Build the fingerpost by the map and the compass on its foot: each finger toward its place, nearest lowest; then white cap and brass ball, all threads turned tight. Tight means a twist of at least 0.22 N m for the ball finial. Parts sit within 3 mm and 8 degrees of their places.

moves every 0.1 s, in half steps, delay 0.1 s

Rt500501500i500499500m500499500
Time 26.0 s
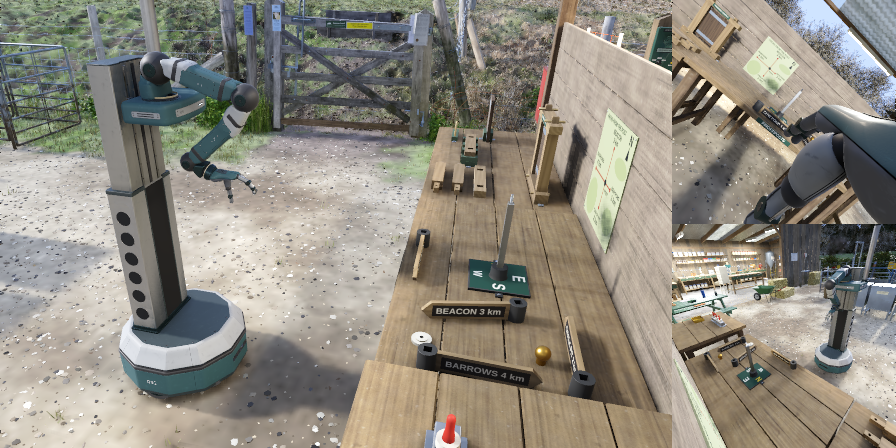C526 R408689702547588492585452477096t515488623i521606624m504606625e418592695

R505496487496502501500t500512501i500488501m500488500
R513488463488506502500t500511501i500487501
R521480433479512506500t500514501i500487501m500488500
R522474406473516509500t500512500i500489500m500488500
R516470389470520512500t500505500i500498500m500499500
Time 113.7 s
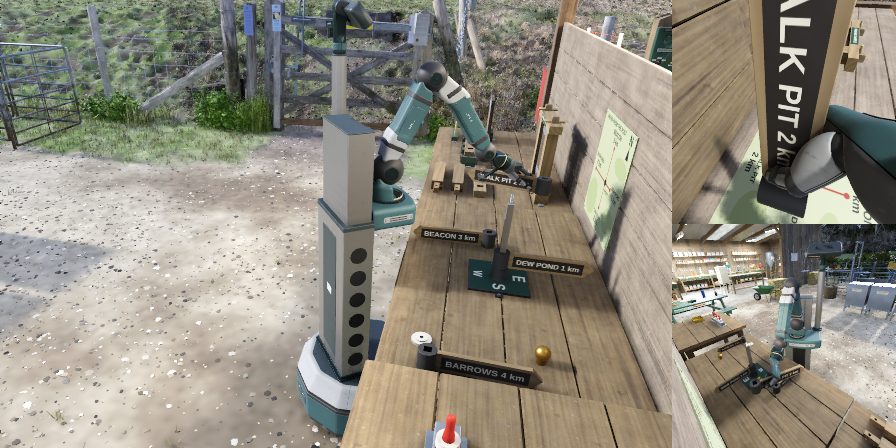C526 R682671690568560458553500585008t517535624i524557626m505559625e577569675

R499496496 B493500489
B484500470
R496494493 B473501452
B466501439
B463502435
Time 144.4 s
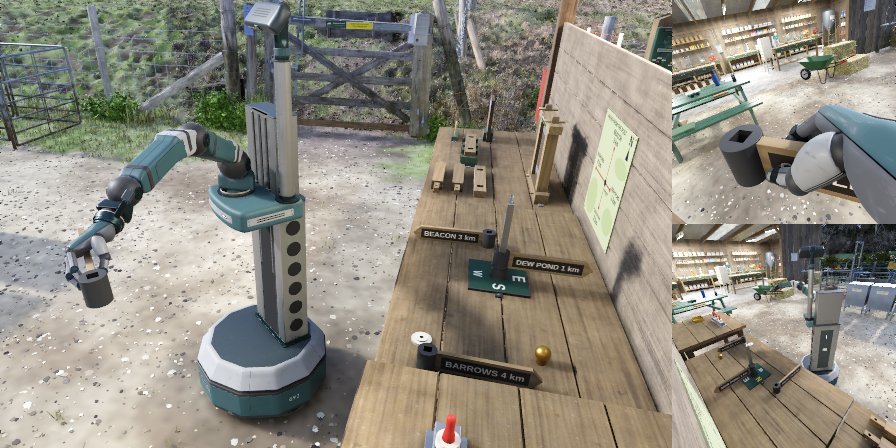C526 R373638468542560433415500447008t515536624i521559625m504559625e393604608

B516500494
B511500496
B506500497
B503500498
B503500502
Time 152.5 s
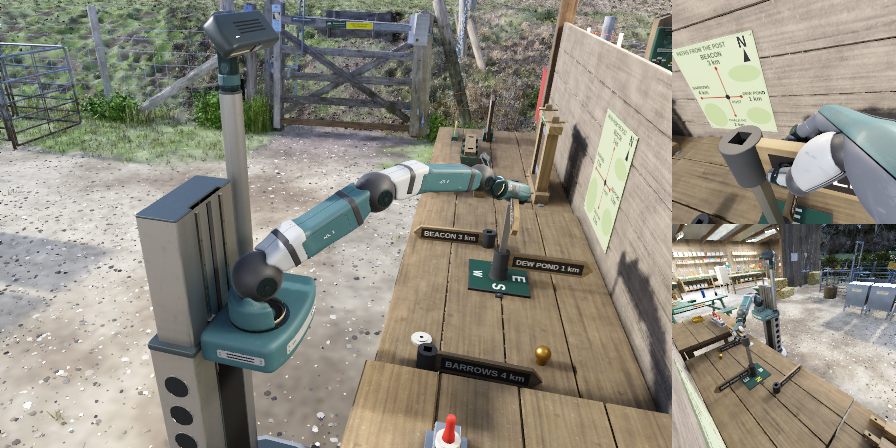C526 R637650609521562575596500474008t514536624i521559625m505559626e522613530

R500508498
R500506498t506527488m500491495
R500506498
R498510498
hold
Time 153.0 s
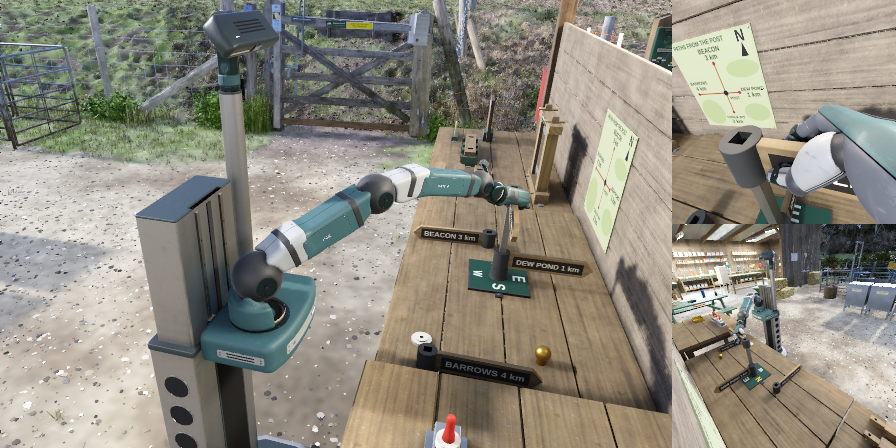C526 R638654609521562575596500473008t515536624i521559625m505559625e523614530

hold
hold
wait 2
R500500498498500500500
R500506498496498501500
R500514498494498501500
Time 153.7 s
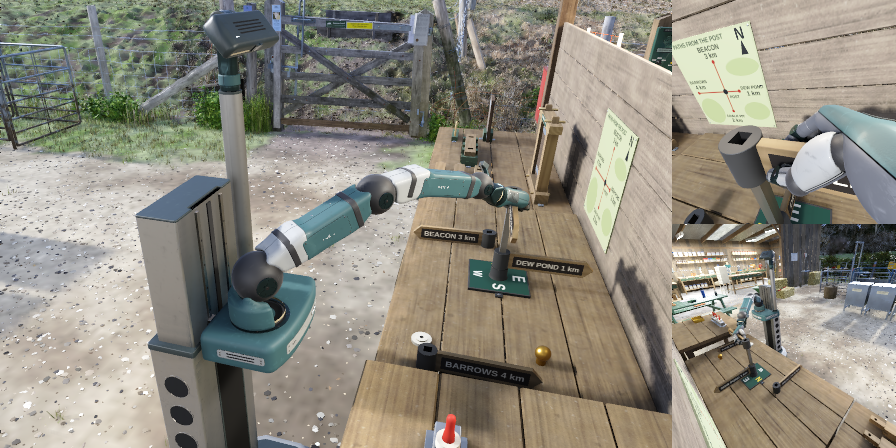C526 R638655609520563575596500474008t515536624i521559625m505559625e523614530

R500516498494498501500
R500520498494498501500
R500522498494498501500
R498526498
R498532498
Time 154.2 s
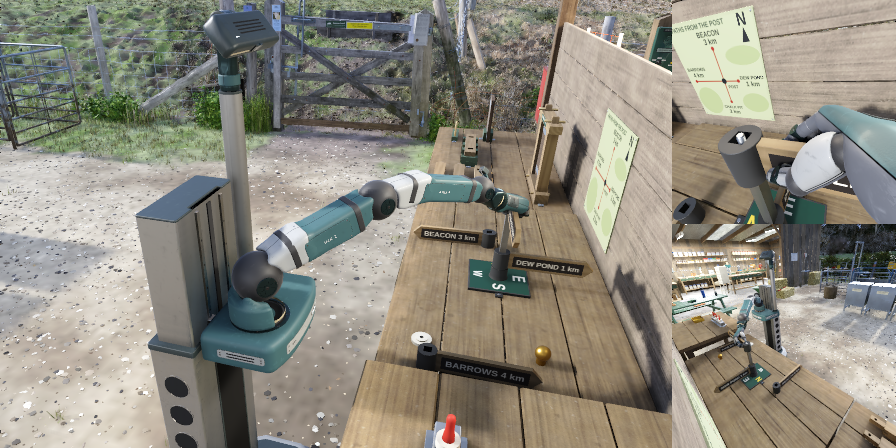C526 R638662609518567572597500476008t515536624i521559625m505559625e524619531

R498536498500500500500
R500534498
R500534498
R500534498
R498536498t506526489i499485494
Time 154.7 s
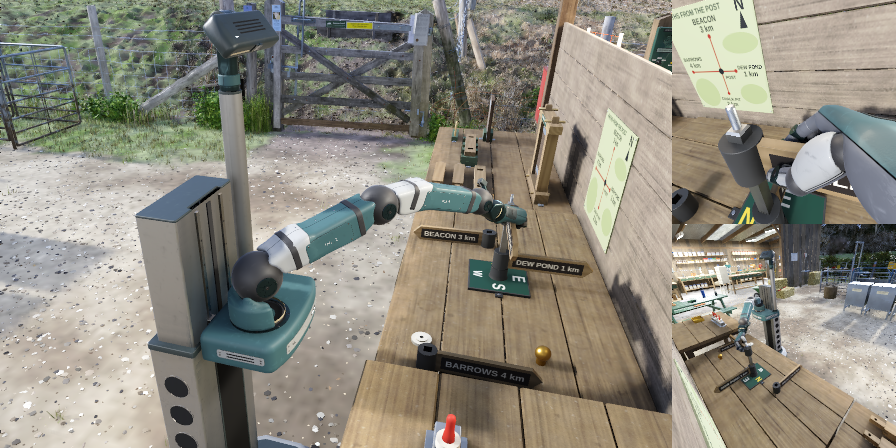C526 R638671609518568572597500476008t515536624i521559625m505559625e525622532

R498534498
R498536498
R500534498
R500534498
R498534498
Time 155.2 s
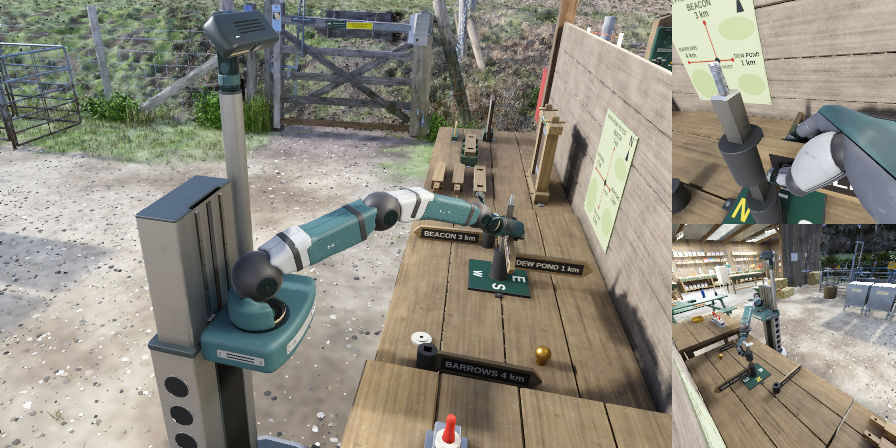C526 R638682609517568572597500476008t515536624i522559625m505559625e526627532

R498534498
R500534498
R500534498
R500532498
R500524498
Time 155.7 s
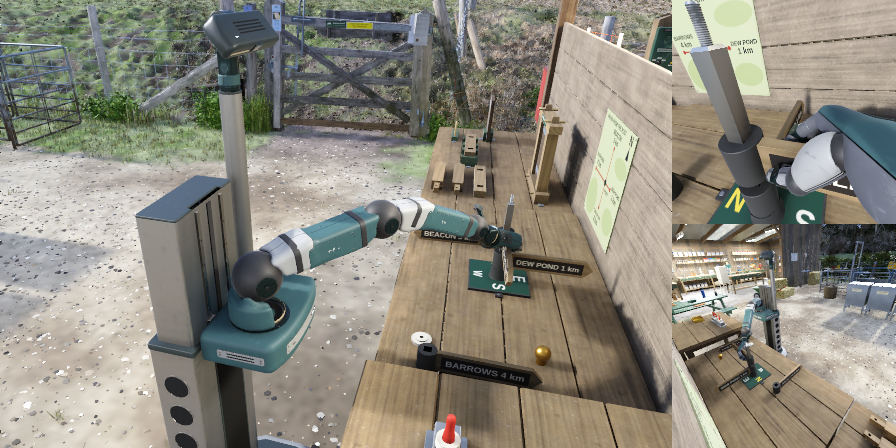C526 R638692609517568572597500476008t515536624i522559625m505559625e528633533

R500516498
hold
hold
hold
hold
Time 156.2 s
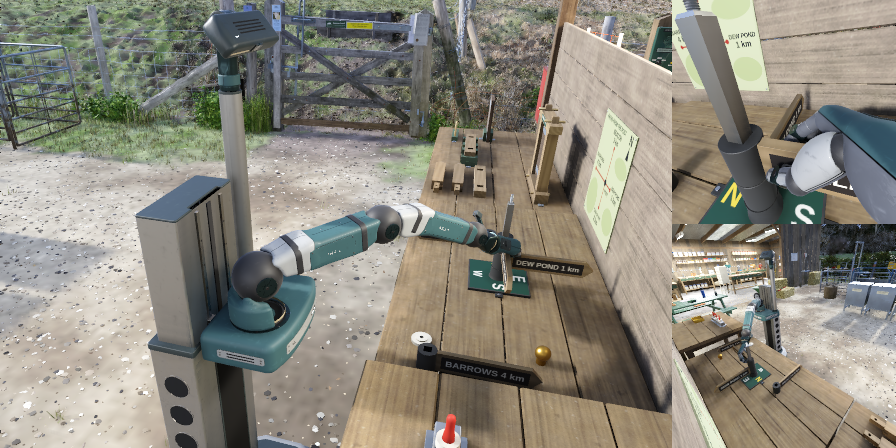C526 R638697609518568572597500476008t515536624i522559625m505559625e528636533

R498496500t503514495i499492497m500496498
Rt501500500i500499500m500499500
R500494500t500498500i500502500m500502500
R500492498t500496500i500504500m500504500
Rt500490500i500511500m500509500
R500496498t501481499i500519500m500516500
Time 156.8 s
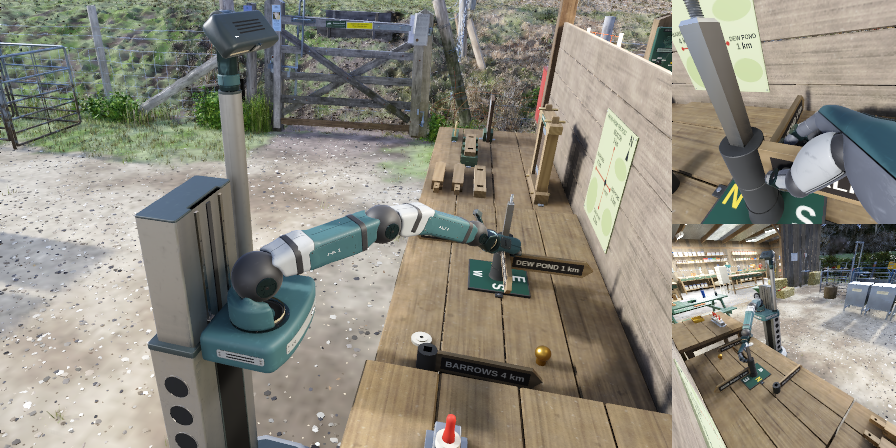C526 R638696609518567572597500476013t515532624i522561625m505561625e528635533

R500478500t500485500i500513500
R498454498t500491500
R495434487500502500500t500498500
R491426473
R474428454494500499500
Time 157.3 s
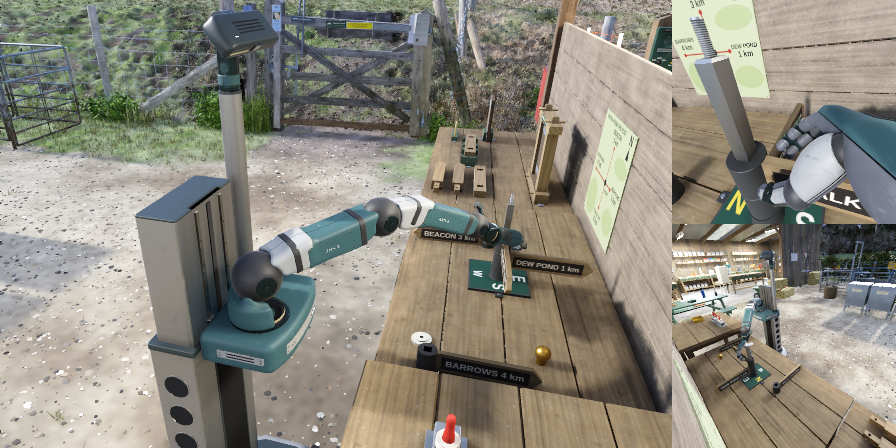C526 R638687608518567572597500476046t515516624i522577625m505577625e527628532

R455436438485496499500i499501500
R434450426477490496500
R421466422469484496500
R411484420467482496500
R409496420467482498500
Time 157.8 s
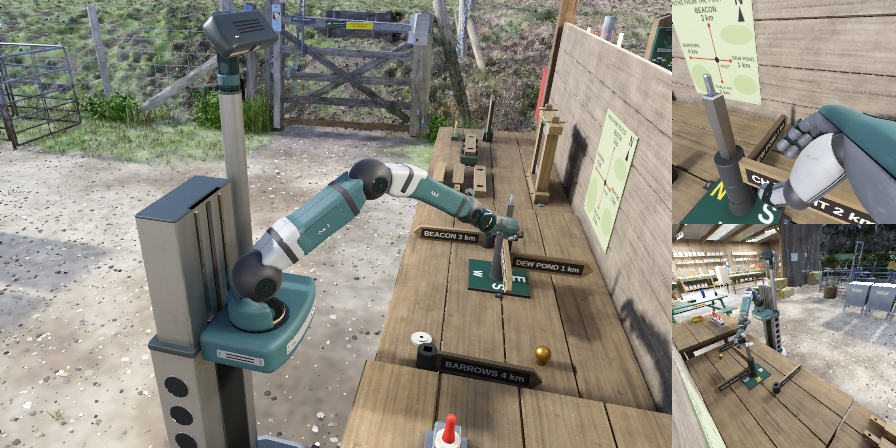C526 R625673592516577562598494482046t515516624i521577625m505577625e517599523

R407506421467480500500
R407514423467480500500
R407520425467478500500
R408522427469478500500
R408528427469478500500
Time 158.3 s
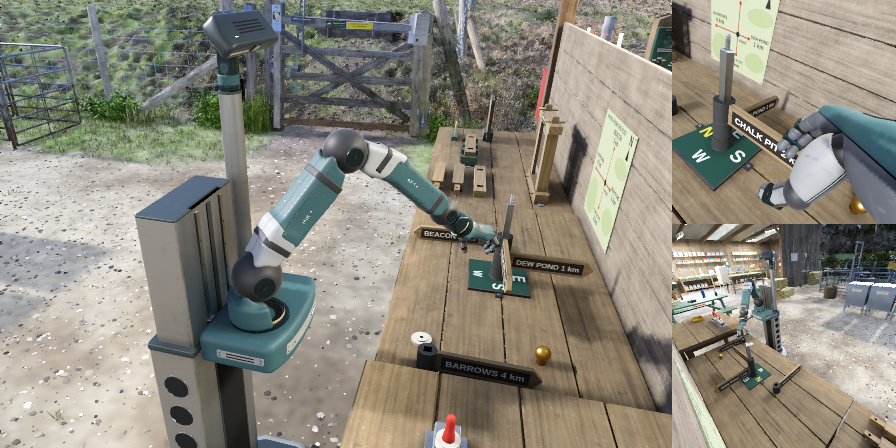C526 R600675571509591541599490501046t515516624i521577625m505577625e503581514

R408534427470478502500
R411542430472478502500
R411550432474478501500
R414560438476480503500
R421568440476480503500
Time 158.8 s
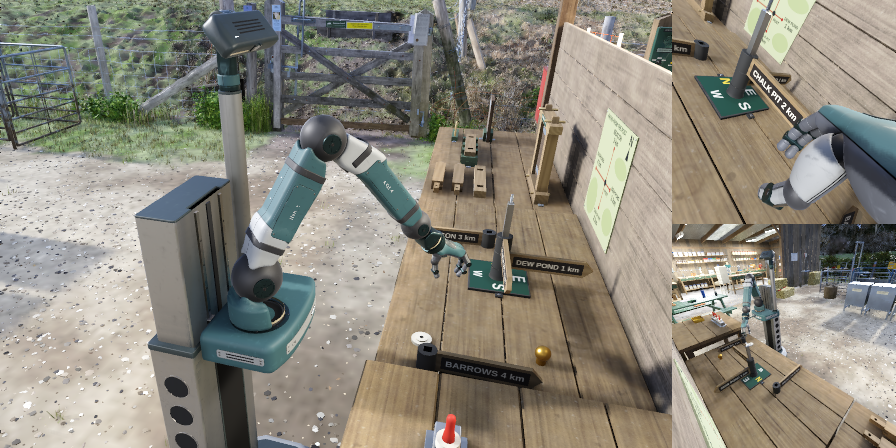C526 R576685552504598518597492522046t515516624i521577625m505577625e492572507

R431568449480482502500
R440562457484486503500
R453550469488488502500
R467536478490490502500
R483520487
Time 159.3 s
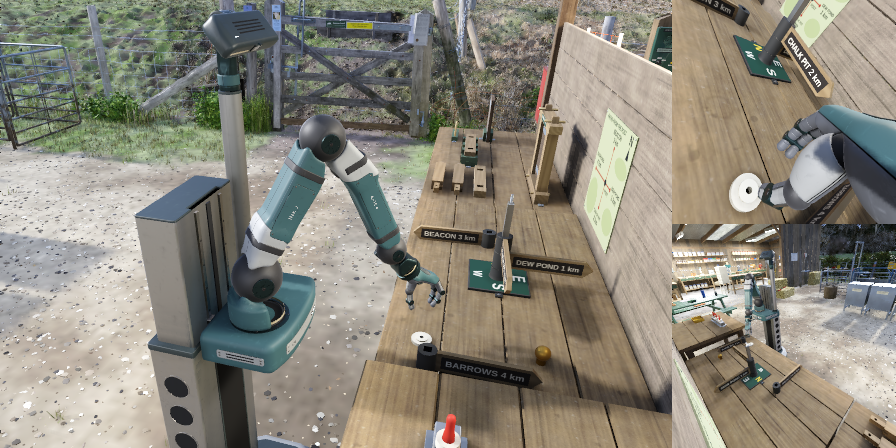C526 R559701539501600503593498537046t515516624i521577625m505577625e492573506

hold
R500500498
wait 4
R502502500
hold
hold
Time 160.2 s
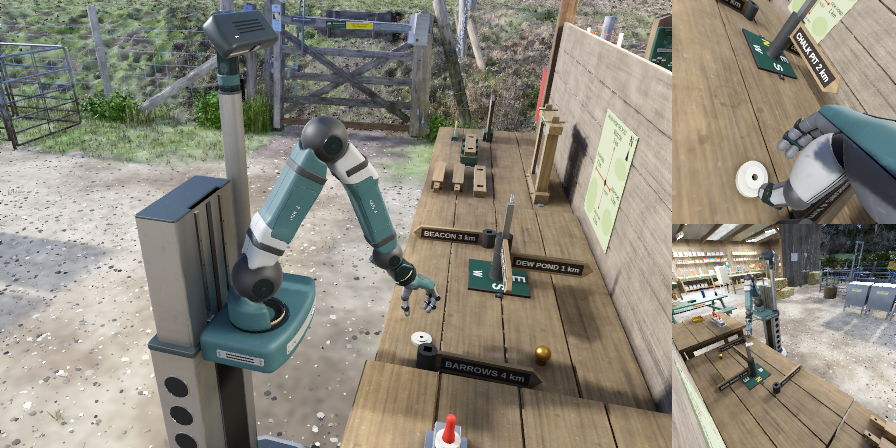C526 R557703537500600500592500539046t515516624i521577625m505577625e493573506

hold
B499500501
B493500507
B483500519
B469499534
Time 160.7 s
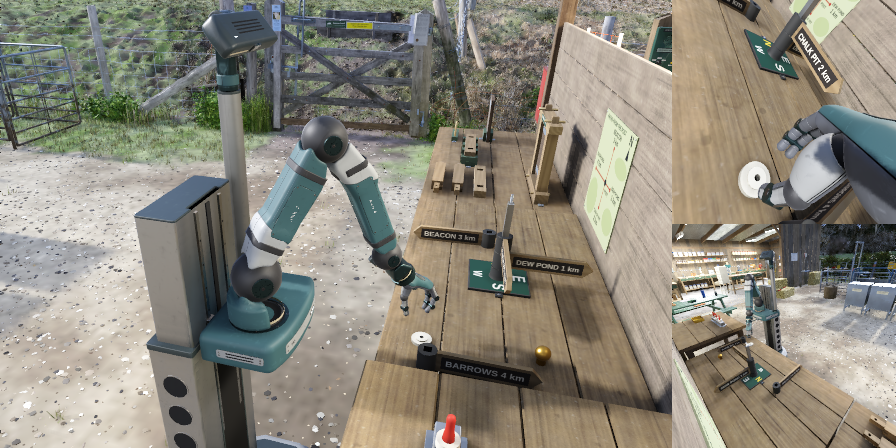C526 R555704539500600500592500540046t515516624i521577625m505577625e492573507

R496498503 B457498547
B447497558
B441497565
B436496569
B433496572
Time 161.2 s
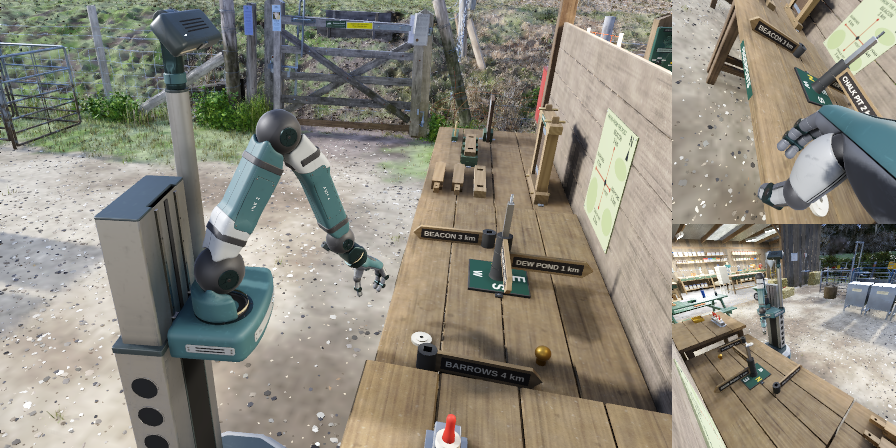C526 R519704565500600500582500557046t515516624i521577625m505577625e467573520

R498498500 B433495572
B438496567
B443497560
B452497550
B463498541
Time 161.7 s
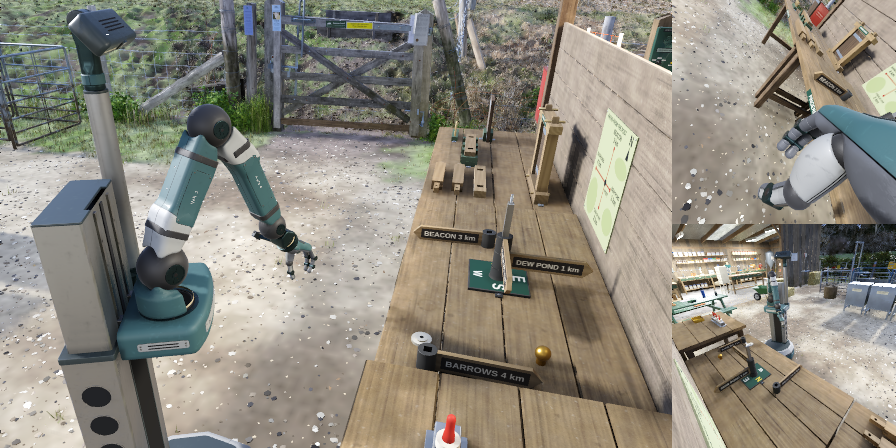C526 R467703587500600500566500575046t515516624i521577625m505577625e427573531

R502502500 B476499526
R504502499 B489499511
R504502499 B500499507
R502500500 B509499513
B517500525
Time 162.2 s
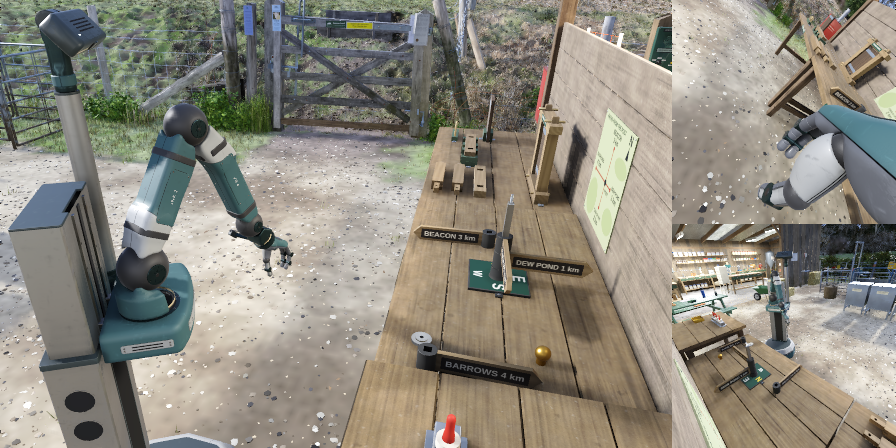C526 R453703591500600500560500580046t515516624i521577625m505577625e413573532

B525500538
R500502502 B532501548
R500502502 B538501557
R498500502 B544502565
B549503572
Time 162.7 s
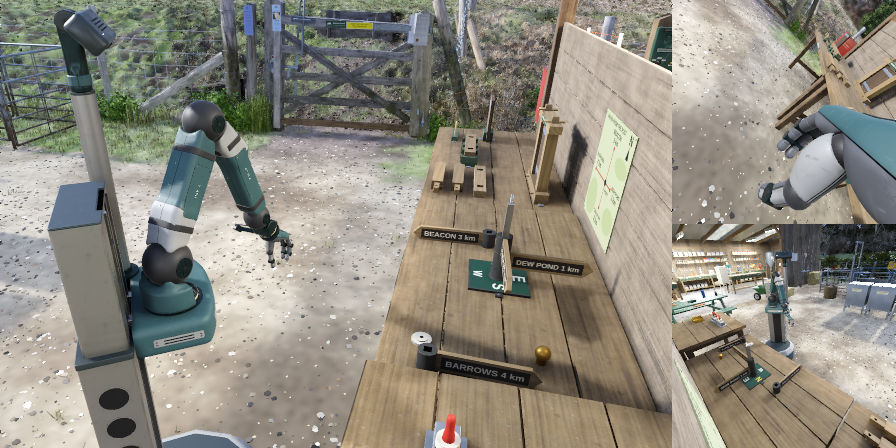C526 R453704606500600500548500588046t515516624i521577625m505577625e421573541

B553504579
B556504582
B558505584
B560505586
B559505585
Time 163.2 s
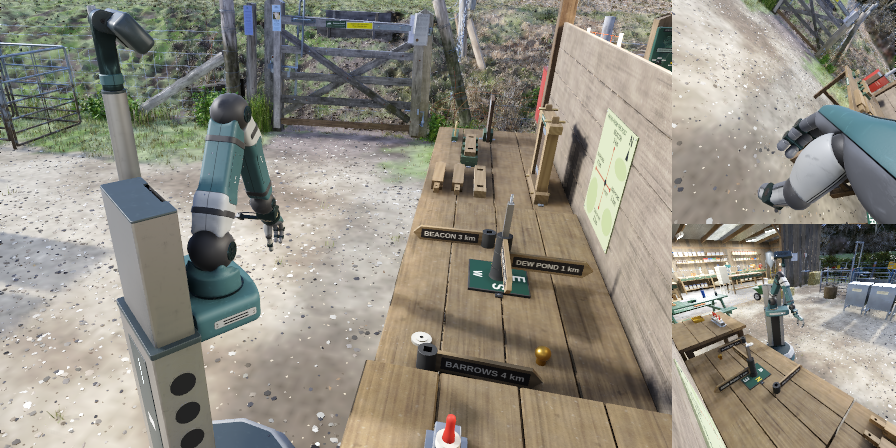C526 R445703634500600500521500598046t515516624i521577625m505577625e433573562

B558505582
B556505579
B553505574
B548504566
B543503558
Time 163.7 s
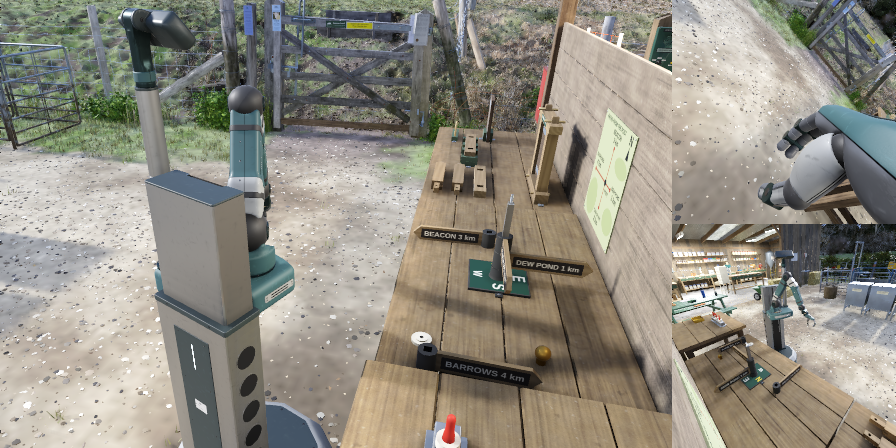C526 R429704660500600500492500600046t515516624i521577625m505577625e438573588

B537503549
B530502542
R500500498 B523502531
B516502520
R502500500 B508501510
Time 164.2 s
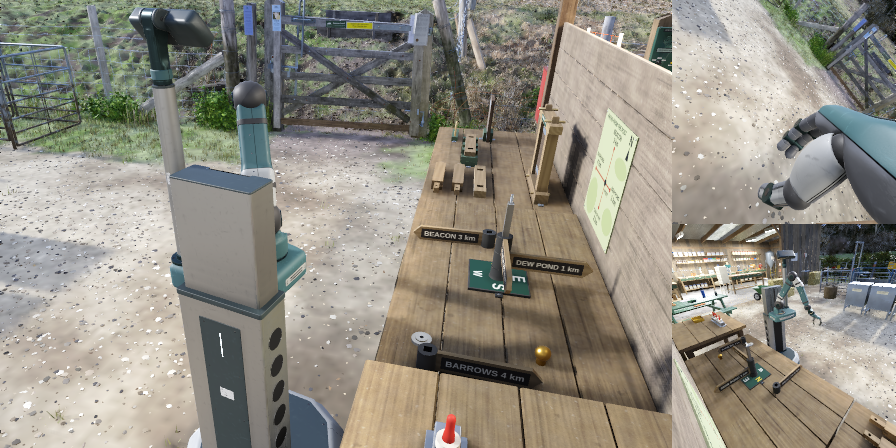C526 R418704672500600500477500597046t515516624i521577625m505577625e438573603

R502498500 B504501499
B505501490
B511501480
B517501469
R502502502 B522500458
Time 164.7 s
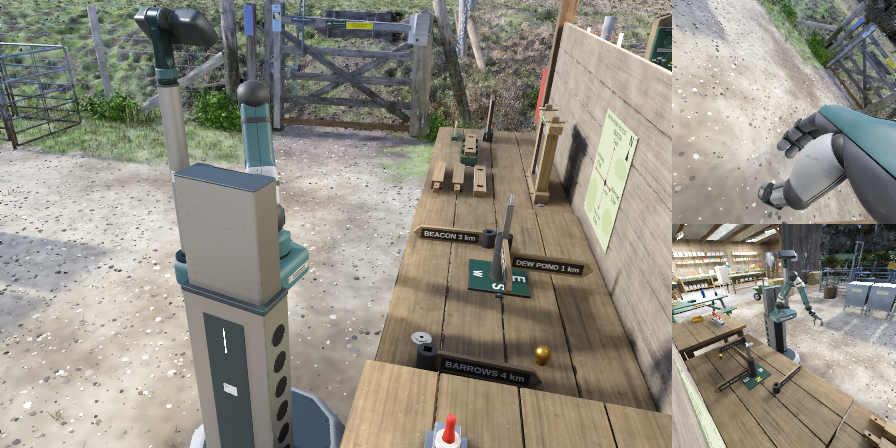C526 R423703676500600500479500598046t515516624i521577625m505577625e441573607

B527500447
B531499438
R502500500500500500500 B536498429
B539498422
B543497417
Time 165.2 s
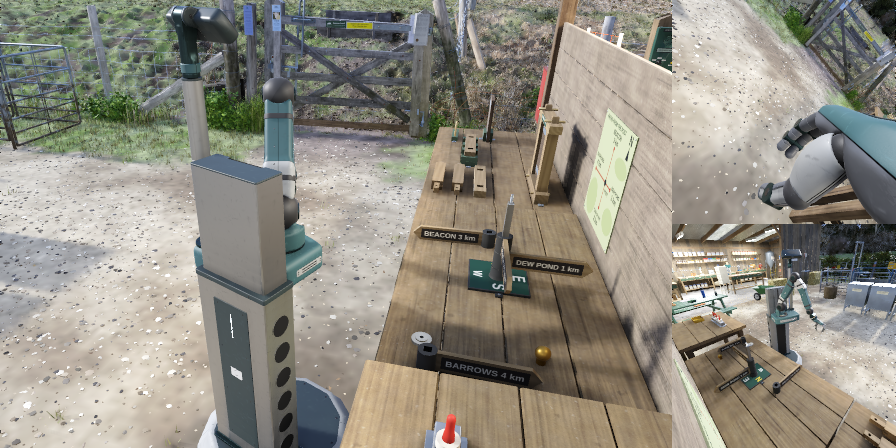C526 R455704691500600500498500600046t515516624i521577625m505577625e457573619

R502500502 B545497413
B546496410
B547496409
B548495409
B547495411
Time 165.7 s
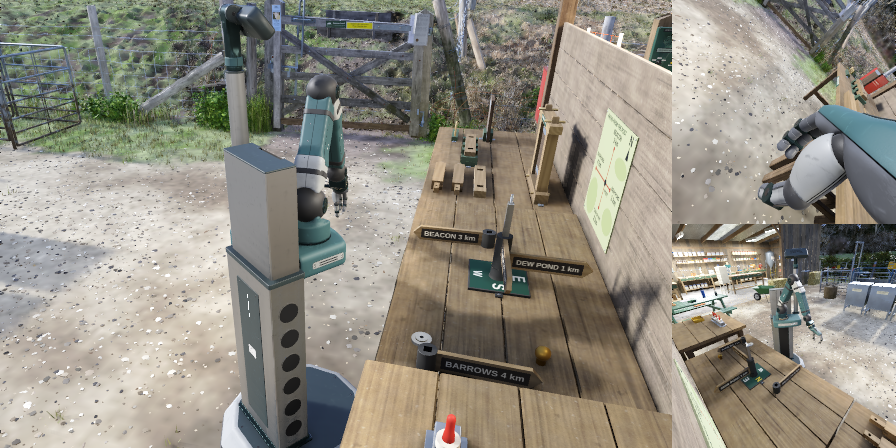C526 R508704701500600500528500596046t515516624i521577625m505577625e489573632

B546495413
B544495419
B543496424
B539496432
B536497438
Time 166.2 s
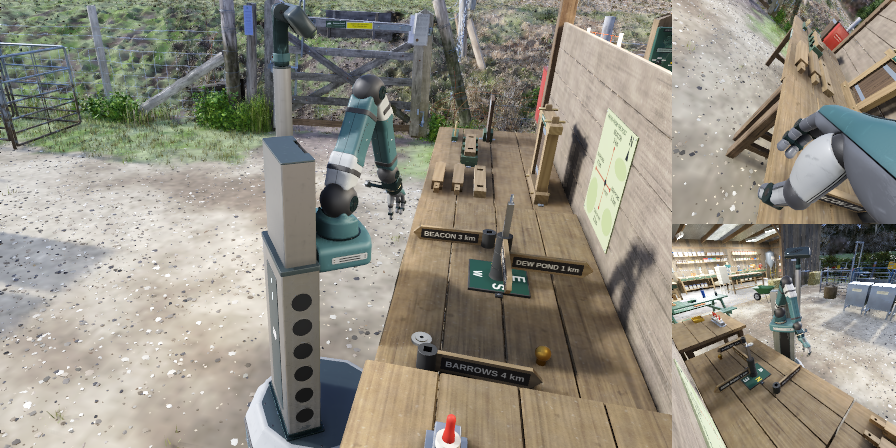C526 R562704695500600500555500584046t515516624i521577625m505577625e523573634

R498498498 B531497446
B527497454
B522498464
B517498474
R498500500 B511498483
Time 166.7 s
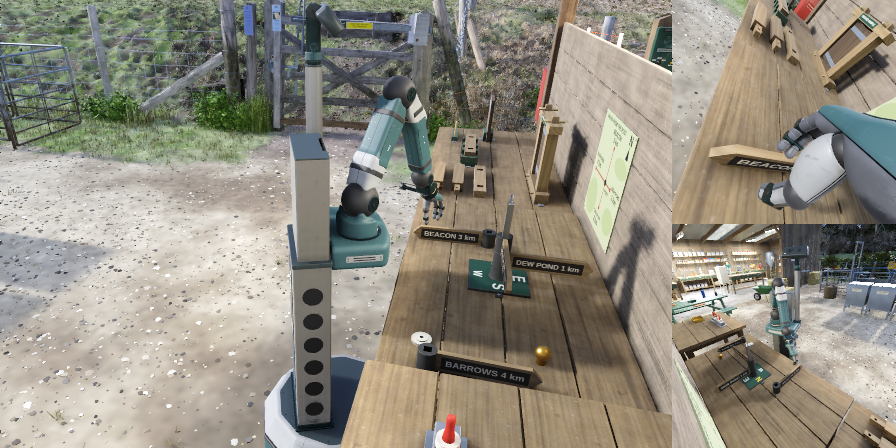C526 R593703683500600500569500573046t515516624i521577625m505577625e546573630

B505498490
hold
hold
R500500500
hold
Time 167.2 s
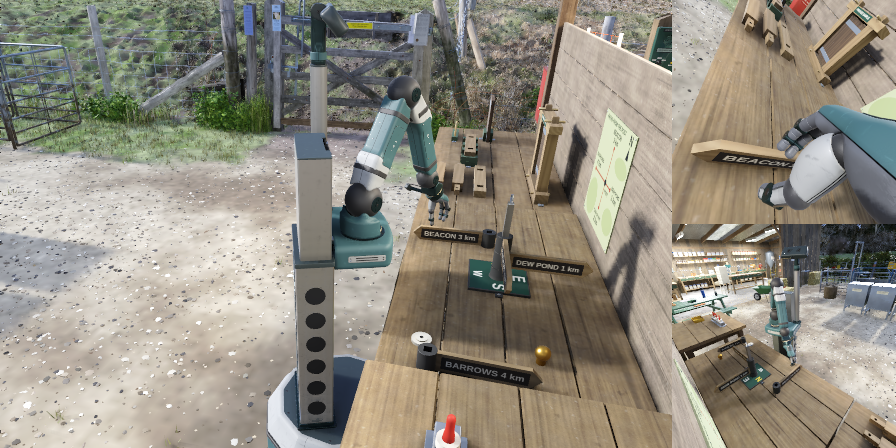C526 R596704682500600500570500571046t515516624i521577625m505577625e549573629

hold
hold
Rt500502500i500499500m500498500 B500500500
Rt500512500i500489500m500488500
hold
Rt500511500i500489500m500488500
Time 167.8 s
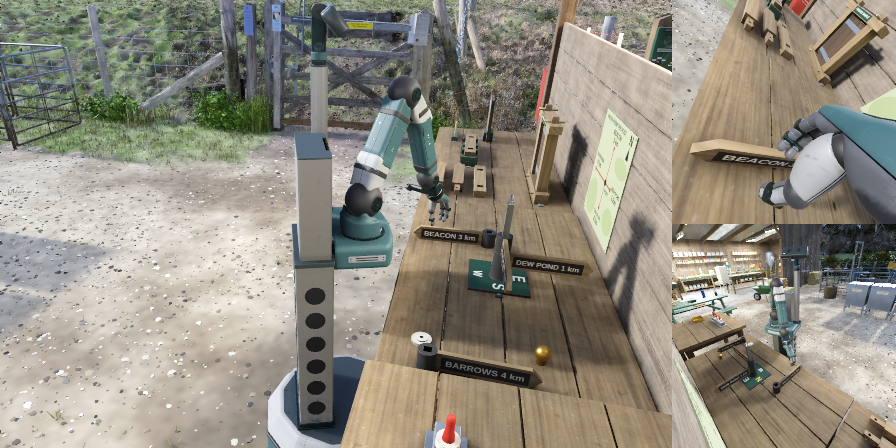C526 R597704682500600500570500571040t515519624i521575625m505574625e550573629

Rt500510500i500490500m500495500
Rt500502500i500496500m500495500
Rt500503500i500496500m500496500
Rt500499500i501500500m500499500
Rt501507498i500495499m500499499
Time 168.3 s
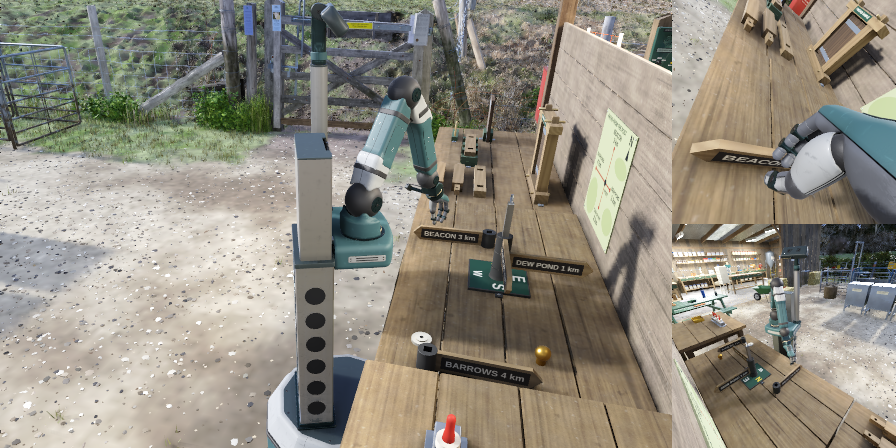C526 R596704682500600500570500571015t515531624i521562625m505561626e550573629

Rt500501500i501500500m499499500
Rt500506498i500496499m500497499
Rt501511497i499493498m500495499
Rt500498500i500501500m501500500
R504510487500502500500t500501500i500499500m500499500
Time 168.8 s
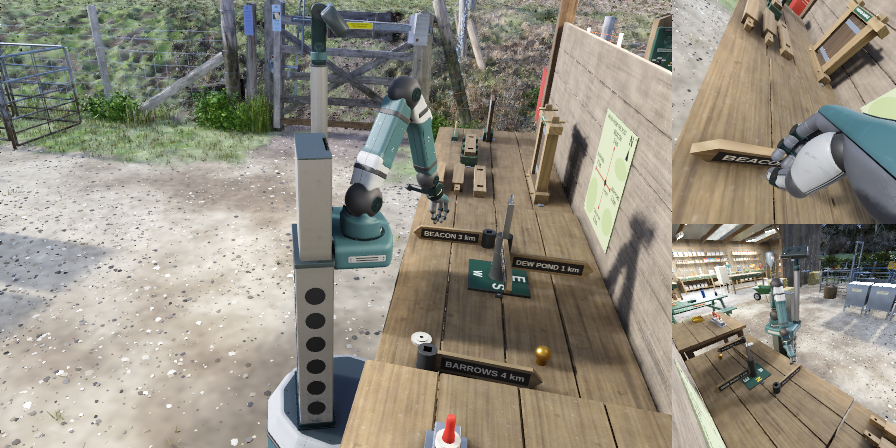C526 R596704682500600500570500571005t516538623i521557624m504558625e550573629

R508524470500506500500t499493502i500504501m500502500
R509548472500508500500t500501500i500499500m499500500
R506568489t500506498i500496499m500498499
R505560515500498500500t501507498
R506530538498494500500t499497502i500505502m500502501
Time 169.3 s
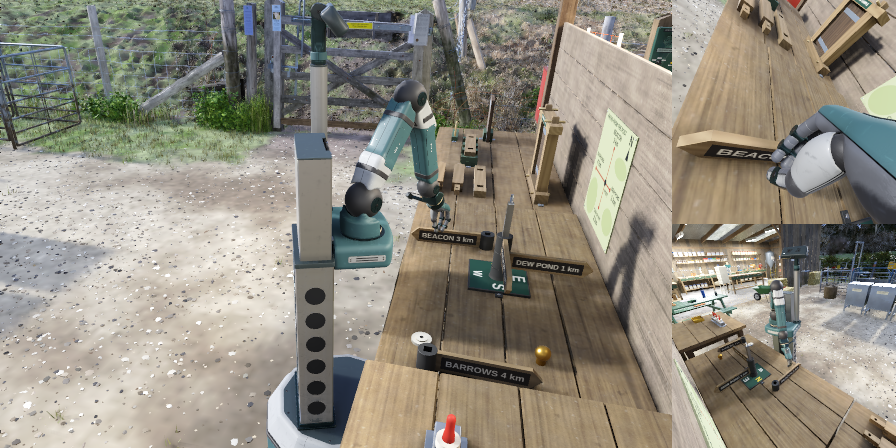C526 R598713677500600500573500568003t516538623i521554623m504558624e556578633

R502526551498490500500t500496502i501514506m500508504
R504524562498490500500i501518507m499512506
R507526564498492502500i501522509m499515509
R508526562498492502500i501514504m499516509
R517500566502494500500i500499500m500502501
